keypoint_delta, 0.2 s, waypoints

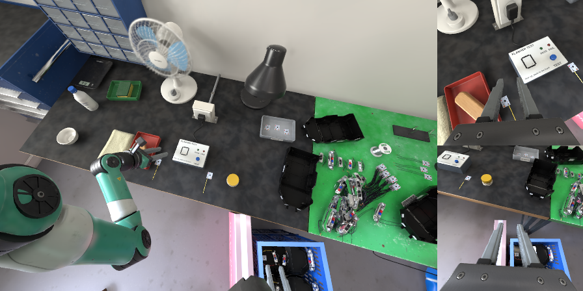R 176 613 -184, 6 74 67, 100 0 -9, 30. L -250 670 230, 35 81 46, 81 -2 -59, 30. Base. Head 55 69. Camera 1511, 0 93 36, 100 0 0

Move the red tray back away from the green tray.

R500501500501499501501500501 L534488496528493456552495480 B500500500 E499500
